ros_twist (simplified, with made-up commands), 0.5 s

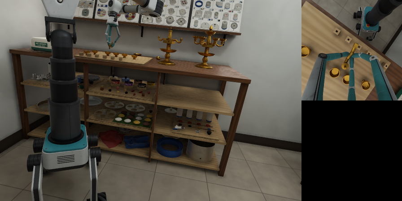R 406 -314 907, -20 11 -97, 43 90 1, 4, tips 0 -17 198, 3 3 200, -4 3 199. Base. Camera -1089 -62 1016, 87 -37 -33, -35 -93 10

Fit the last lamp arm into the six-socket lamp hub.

twist: {linear: {x: -0.058, y: -0.247, z: 0.091}, angular: {x: -0.10, y: -0.22, z: 1.37}}
gripper: {position: 0.018}
thumb: {thumb_x: 0.000, thumb_y: 0.000, thumb_z: 0.000}
index: {index_x: 0.000, index_y: 0.000, index_z: 0.000}
middle: {middle_x: 0.000, middle_y: 0.000, middle_z: 0.000}
cmd_vel: {linear: {x: 0.000, y: 0.000}, angular: {z: 0.000}}
